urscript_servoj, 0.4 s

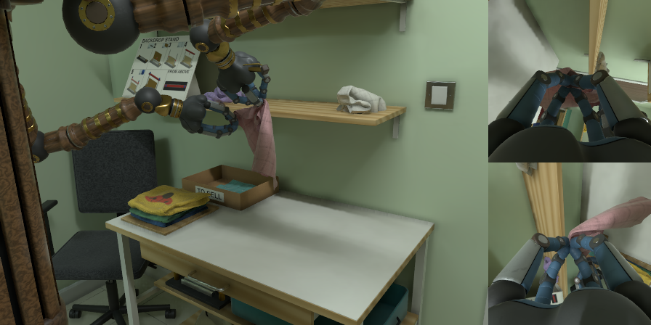R joints 44 101 -100 136 40 -82 -32, 678 -126 452, 76 -2 -65, -44 72 -53, 3, tips 0 -13 177, 12 2 176, 0 10 175, -9 -2 175. L joints 61 40 -98 127 16 -49 -108, 686 -18 358, 74 -58 -35, 63 40 66, 2, tips 0 12 175, 10 2 174, -1 -10 175, -11 -1 175. Torso joints 452. Base. Camera -358 -874 617, 76 59 -28, 61 -79 -4
servoj([0.7766, 1.7552, -1.7537, 2.3794, 0.6927, -1.4314, -0.5551]) # right
rq_move(250) # right
set_thumb([0.000, -0.013, 0.177]) # right
set_index([0.012, 0.002, 0.176]) # right
set_middle([0.000, 0.010, 0.175]) # right
set_ring([-0.009, -0.002, 0.175]) # right
servoj([1.0712, 0.6919, -1.7080, 2.2243, 0.2850, -0.8475, -1.8925]) # left
rq_move(252) # left
set_thumb([0.000, 0.012, 0.175]) # left
set_index([0.010, 0.002, 0.174]) # left
set_middle([-0.001, -0.010, 0.175]) # left
set_ring([-0.011, -0.001, 0.175]) # left
set_torso([0.452])
set_base([0.000, 0.000, 0.0000])

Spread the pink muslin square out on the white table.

servoj([0.9491, 1.7203, -1.8466, 2.4352, 0.4850, -1.1853, -0.6898]) # right
rq_move(255) # right
set_thumb([0.000, 0.001, 0.169]) # right
set_index([-0.008, 0.000, 0.164]) # right
set_middle([0.000, -0.008, 0.164]) # right
set_ring([0.008, 0.000, 0.164]) # right
servoj([1.0063, 0.7405, -1.6363, 2.2831, 0.3332, -0.9633, -1.8566]) # left
rq_move(255) # left
set_thumb([0.000, -0.003, 0.165]) # left
set_index([-0.014, 0.000, 0.157]) # left
set_middle([0.000, 0.015, 0.157]) # left
set_ring([0.014, 0.000, 0.157]) # left
